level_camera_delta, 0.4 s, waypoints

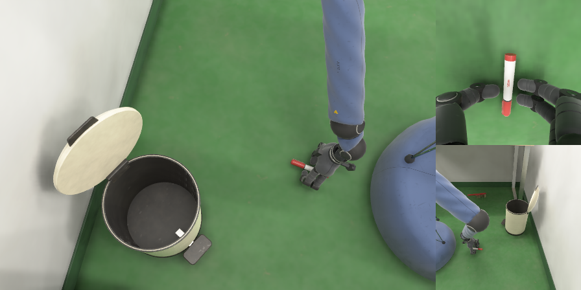R 350 1405 347, -24 97 -1, -37 -10 -92, 31, tips 0 -27 159, 15 26 160, -15 26 160. Camera 1411, 2 96 29, 100 -3 0

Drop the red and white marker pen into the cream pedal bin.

R499501501500500500501t500500501i500500500m500501500
